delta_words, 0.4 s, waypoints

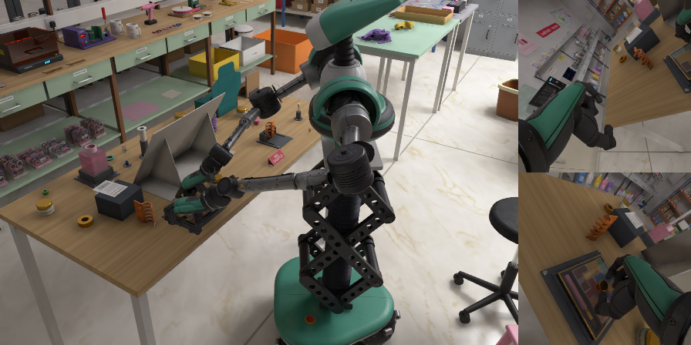R -232 973 1340, 1 100 1, -100 1 7, 16, tips 16 25 105, 17 68 106, 7 44 66, -10 41 58, -22 40 53. L -233 872 1080, -32 94 -11, 92 28 -28, 32, tips 16 -15 108, 15 -80 109, 6 -44 74, -10 -40 66, -22 -39 59. Base. Camera 1004, 0 53 85, 100 0 0

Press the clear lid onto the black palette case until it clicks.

R right 21 up 64 away 38 tipnear 5 tipleft 8 open 18t498486509i498515509m500500508r500499505l501499505 L right 0 open 1t500500500i500500500m500500500r500500500l500500500 B500499500
